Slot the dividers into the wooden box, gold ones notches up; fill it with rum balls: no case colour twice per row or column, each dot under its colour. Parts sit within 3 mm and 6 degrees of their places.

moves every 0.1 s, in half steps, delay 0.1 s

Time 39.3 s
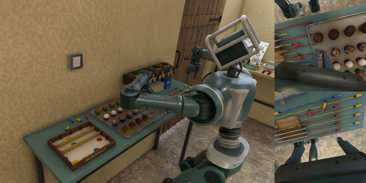C528 R613647587500600500567500574110e686610595 L526674520499600500406499465014e505618446

L558500557502550499500
L558500555502550499500
L558500555500550500500
L558500557500550500500e529492573
L558500557500552500500
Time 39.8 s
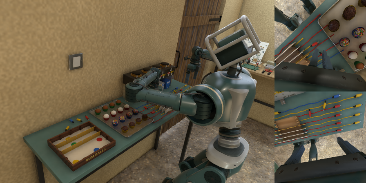C528 R613647587500600500567500574110e686610595 L542674535499600500401499511014e509619465

L558498557500552500500
L556498556500550500500
L556500556500548500500
L551500552502544499500
L544504542502538499500
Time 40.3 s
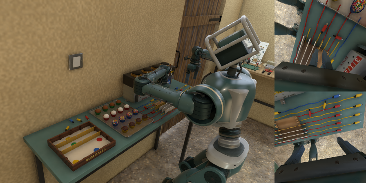C528 R613647587500600500567500574110e686611595 L557674550499600500417500555014e520618483

L526514527500524500500
L511522512500510500500
L504516503
hold
hold
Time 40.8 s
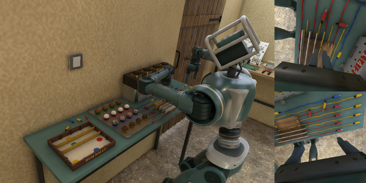C528 R613647587500600500567500574110e686611595 L562677555500600500426500567014e525620490

hold
hold
L497518499500502500500
L497536499
L498544501
L500538500e503512501
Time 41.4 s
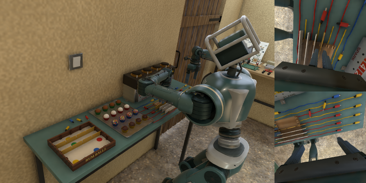C528 R613647587500600500567500574110e686611595 L561682555499600500426500568014e525622490

L500522500
hold
hold
hold
L502500499500500500494
hold
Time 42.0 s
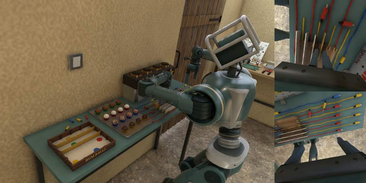C528 R613647587500600500567500574110e686610595 L561686555499600500426500568014e526624490

L500500500500500500497
L500500500500500500497
hold
hold
L500490500500500500497
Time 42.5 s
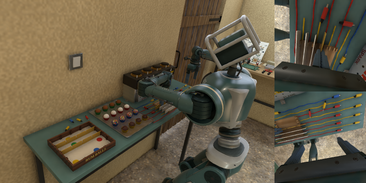C528 R613647587500600500567500574110e686610595 L562686555499600500426500568002e526624490

L500472500
L494450494500496500500
L488432482500486500500
L477438462500474500500
L465460444500460500500
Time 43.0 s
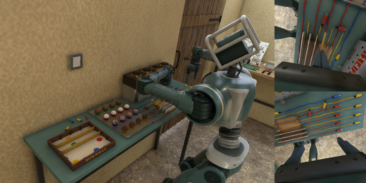C528 R613647587500600500567500574110e686610595 L560675553499600501422499562002e523619488

L456482433500452500500
L454492429500448500500e454490429
L455498431500448500500
L454500432500448500500
L454500432500448500500
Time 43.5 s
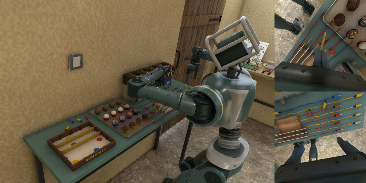C528 R613647587500600500567500574110e686611595 L548671535499600501402499521002e512616471

L454502432500448500500
L454502432500448500500
L454500432500450500500
L453500435500450500500
L453500435500448500500e493494420
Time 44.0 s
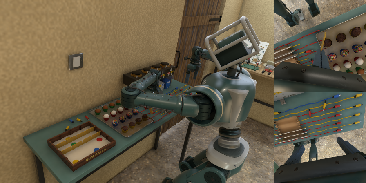C528 R613647587500600500567500574110e686611595 L536671516499600501404499474002e505617449

L451500436500448500500
L450500434500448500500
L448502435500450500500
L449500437500450500500
L448500437500448500500
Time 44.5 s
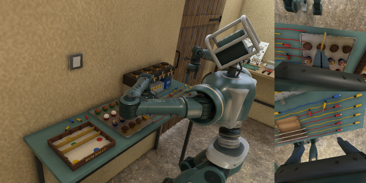C528 R613647587500600500567500574110e686610595 L523671498498600501427500432002e505617427

L448500437501448502500
L446500438499450503500
L446500438498450501500
L444500439500448500500
L443500442500448500500
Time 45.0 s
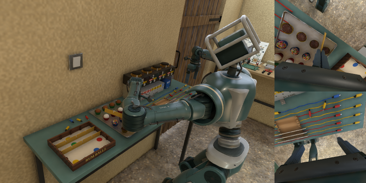C528 R613647587500600500567500574110e686610595 L508671482497600500467499406002e510617408

L442500443501448502500
L442500443501450502500
L440500444500450500500
L438500445498448501500
L438500445498448501500
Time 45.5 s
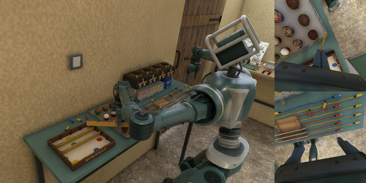C528 R613647587500600500567500574110e686610595 L492671466497600499515500401002e516616395

L440500444499450503500
L441500446501450502500
L439498447501450502500
L442500448500452500500
L447506454500456500500
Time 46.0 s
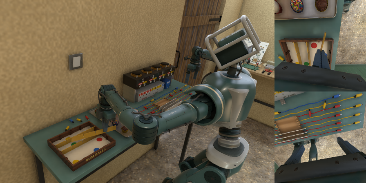C528 R613647587500600500567500574110e686610595 L476671451497600497559500419002e520616390

L461518467498468501500
L481532483498484501500
L495532496
hold
L501502502501500502500
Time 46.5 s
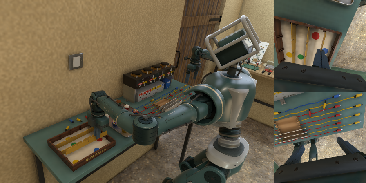C528 R613647587500600500567500574110e686610595 L469677445497600496573499432002e520616390

hold
L500500500
hold
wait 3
L499504503499500498500e494494506
L499508503
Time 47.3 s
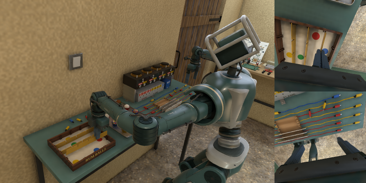C528 R613647587500600500567500574110e686610595 L469677445497600497574500432002e520616390

L499512503
L500512500
L500508500
L503506501
L504506503
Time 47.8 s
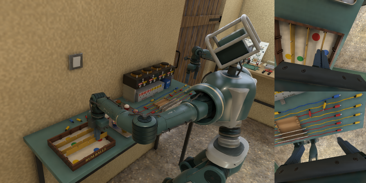C528 R613647587500600500567500574110e686610595 L469679445497600496574499432002e519616391

L501506502
L501508502501500497500
L501508502503500496500
L500508500504500498500
L500506500504500498500
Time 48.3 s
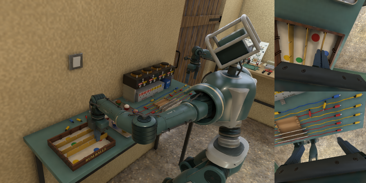C528 R613647587500600500567500574110e686610595 L469681445499600497574499432002e519616391

L500506500
L500508500502500499500
L500508500
L499508498
L499510498
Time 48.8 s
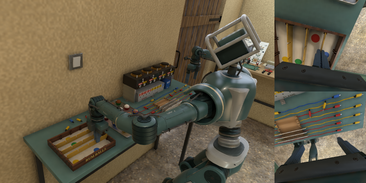C528 R613647587500600500567500574110e686610595 L469683445500600499574499432002e519617391

L500510500
L498510501
L498508501
L500508500
L500508500
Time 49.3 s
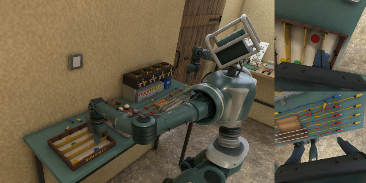C528 R613647587500600500567500574110e686610595 L469686445500600499574499432002e519617391

hold
hold
L500500500
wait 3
L500500500500500500512
hold
hold
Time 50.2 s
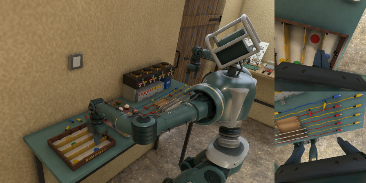C528 R613647587500600500567500574110e686610595 L469686445500600499574499432004e519617391

hold
L500494500
L500480500
L506462506500506500500
L519448519500518500500
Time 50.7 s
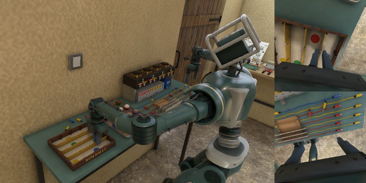C528 R613647587500600500567500574110e686610595 L469684445500600499574499432014e519617391

L534450536500530500500
L546468550500540500500
L554486557499548498500
L556496561499552498500
L556498561500552500500
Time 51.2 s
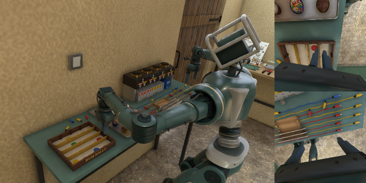C528 R613647587500600500567500574110e686610595 L479674456500600499550499414014e518616392

L555500559500550500500
L555500559500550500500
L556502561502550499500e479498537
L556500561502550499500e480498538
L556498561500550500500
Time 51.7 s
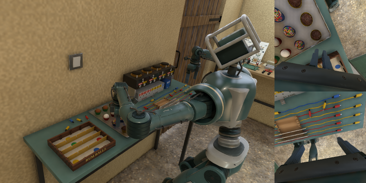C528 R613647587500600500567500574110e686610595 L494674472499600499505499400014e514617400

L556500561499550498500
L556502561499550498500
L556502561500550500500
L556500561500550500500
L556500561502550499500
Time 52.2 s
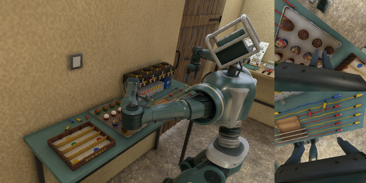C528 R613647587500600500567500574110e686610595 L509674489500600499459499409014e508619414

L556500561502550499500
L556500561500550500500
L556500561500550500500e492498573
L553500560500550500500
L553500560500550500500
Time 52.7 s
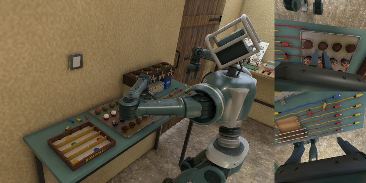C528 R613647587500600500567500574110e686610595 L524674505499600499422499438014e505620433

L556500561499550498500
L556500561501552497500
L556500561502552499500
L556500561500550500500
L558500560500550500500
